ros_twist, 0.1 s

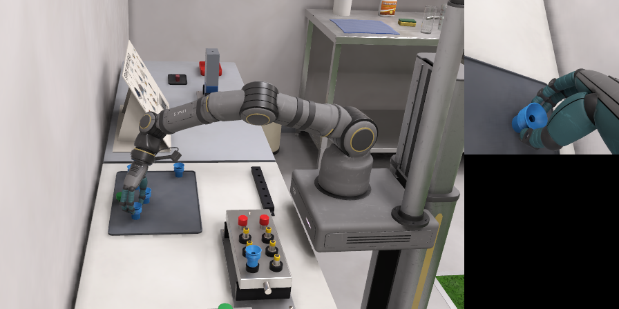R 605 -31 40, 0 0 -100, 58 81 0, 30, tips 12 18 105, 20 61 106, 5 61 105. Base. Camera 546 1198 812, -14 -88 -45, -99 13 5

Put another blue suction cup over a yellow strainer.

twist: {linear: {x: 0.000, y: 0.000, z: 0.000}, angular: {x: 0.00, y: 0.00, z: 0.00}}
gripper: {position: 0.014}
thumb: {thumb_x: 0.000, thumb_y: 0.012, thumb_z: 0.000}
index: {index_x: 0.000, index_y: -0.016, index_z: 0.000}
middle: {middle_x: 0.000, middle_y: -0.012, middle_z: 0.000}
cmd_vel: {linear: {x: 0.000, y: 0.000}, angular: {z: 0.00}}
